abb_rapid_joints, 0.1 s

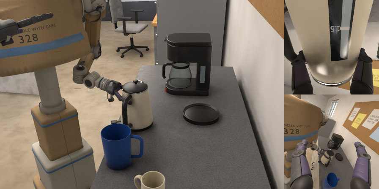R joints 85 39 -58 82 -64 70 121, 347 -101 573, -47 88 -7, 80 46 38, 126, tips 0 -74 146, 0 74 147. L joints -28 7 -44 105 74 5 -84, 288 304 151, 84 49 -21, -50 86 0, 120, tips 0 69 147, 0 -67 147. Torso joints 726. Camera 1287 -354 784, -73 51 -46, 59 81 -4
T_ROB_R: MoveAbsJ [84.9,38.6,-57.8,81.9,-64.3,70.0,121.0], vmax, fine, tool0;
T_ROB_R: g_MoveTo 126.1;
T_ROB_R: Set_thumb [0.0,-74.4,146.1];
T_ROB_R: Set_index [0.0,73.6,146.7];
T_ROB_L: MoveAbsJ [-27.9,6.8,-44.4,104.8,74.0,4.8,-84.4], vmax, fine, tool0;
T_ROB_L: g_MoveTo 119.8;
T_ROB_L: Set_thumb [0.0,69.0,147.1];
T_ROB_L: Set_index [0.0,-67.4,147.0];
Set_torso [726.2];

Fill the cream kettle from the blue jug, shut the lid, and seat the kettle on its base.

T_ROB_L: MoveAbsJ [-27.9,6.8,-44.4,104.9,74.0,4.7,-84.5], vmax, fine, tool0;
T_ROB_L: g_MoveTo 104.8;
T_ROB_L: Set_thumb [0.0,40.4,151.2];
T_ROB_L: Set_index [0.0,-18.4,147.5];
